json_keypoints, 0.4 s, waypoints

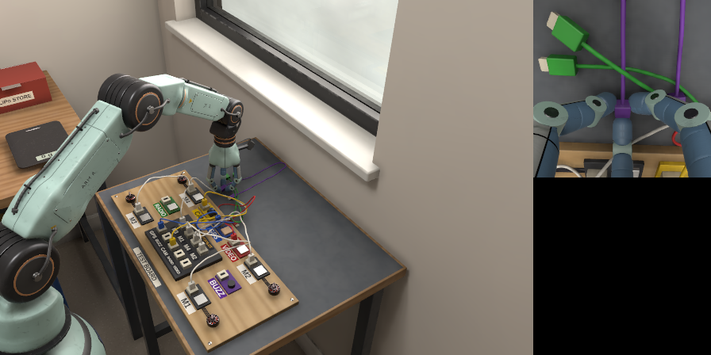R 582 30 15, -8 3 -100, -74 -67 4, 14, tips 0 -14 146, 12 8 146, -15 9 147. Base. Camera -279 -744 934, 64 46 -61, 58 -81 0
{"arm": {"points": [591.6, 26.7, 135.0, 594.8, 41.2, 14.7, 569.5, 18.4, 16.1], "thumb": [0.0, -13.7, 146.3], "index": [12.1, 7.9, 146.2], "middle": [-14.6, 8.7, 147.1]}, "base": [0.0, 0.0, 0.000]}

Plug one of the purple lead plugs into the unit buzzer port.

{"arm": {"points": [591.7, 26.7, 156.1, 589.8, 36.4, 36.1, 574.9, 23.0, 36.9], "thumb": [0.0, -2.6, 141.6], "index": [-2.0, -0.8, 138.6], "middle": [0.5, -0.7, 139.0]}}
